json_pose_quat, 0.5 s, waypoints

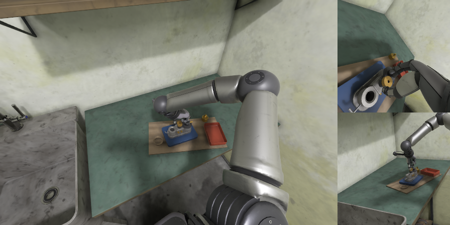R 450 -298 110, 0 1 -100, -5 -100 -1, 35, tips 12 16 104, 20 63 105, 6 63 105, -8 34 55. Base. Head -30 48. Camera 119 -41 646, 58 -33 -74, -50 -87 0
{"arm": {"position": [0.450, -0.298, 0.110], "rotation": [0.003, -1.000, 0.025, -0.001], "gripper": 0.035, "thumb": [0.012, 0.016, 0.104], "index": [0.020, 0.063, 0.105], "middle": [0.006, 0.063, 0.105], "ring": [-0.008, 0.034, 0.055]}, "base": [0.000, 0.000, 0.000], "head": [-0.524, 0.839]}

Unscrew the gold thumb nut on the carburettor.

{"arm": {"position": [0.450, -0.296, 0.105], "rotation": [0.001, -0.936, 0.352, 0.001], "gripper": 0.034}, "head": [-0.521, 0.839]}
